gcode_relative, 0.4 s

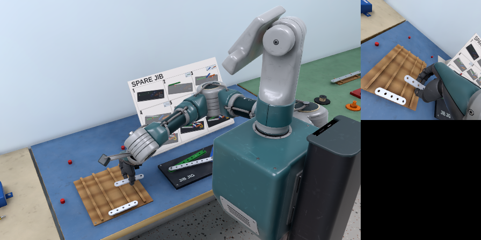R 456 131 885, 1 0 -100, 97 -23 1, 14, tips 15 32 124, 24 61 125, 7 61 125, -10 41 59, -21 41 53. Base. Camera -286 535 1615, 65 -54 -53, -65 -76 -2

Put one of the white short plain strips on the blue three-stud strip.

G91 G1 X-7.5 Y-95.1 Z0.8 A-0.1 B-0.1 C-10.8 S0.1
